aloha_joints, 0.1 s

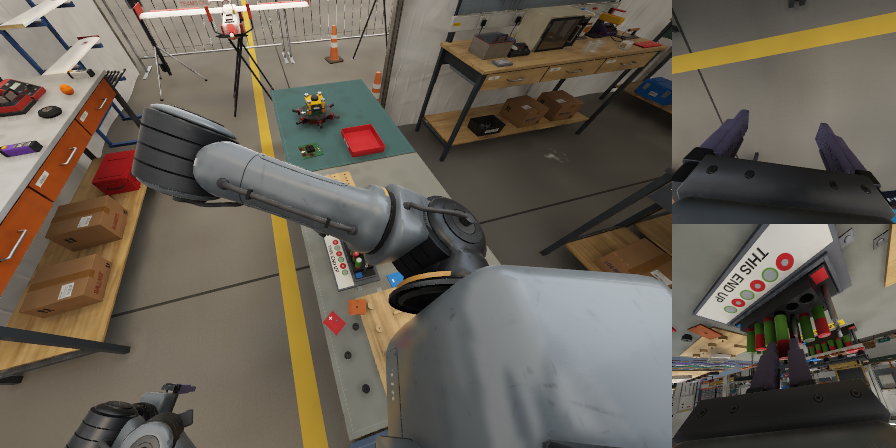R joints 111 2 134 121 29 42 -18, 156 -451 102, -69 13 -71, -19 -98 0, 17. L joints 28 -8 -29 79 22 -108 8, 534 30 20, 0 0 -100, 0 100 0, 94. Torso joints 444. Base. Head -85 55. Camera 166 -72 716, 5 -57 -82, -100 -8 0
[0.482, -0.143, -0.505, 1.373, 0.380, -1.882, 0.148, 1.00, 1.940, 0.039, 2.332, 2.111, 0.512, 0.734, -0.309, 0.18, 0.444, 0.000, 0.000, 0.000, -1.490, 0.964]

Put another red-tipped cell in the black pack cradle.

[0.482, -0.143, -0.505, 1.373, 0.380, -1.883, 0.148, 1.00, 1.936, 0.042, 2.335, 2.108, 0.512, 0.732, -0.308, 0.00, 0.444, 0.000, 0.000, 0.000, -1.488, 0.964]
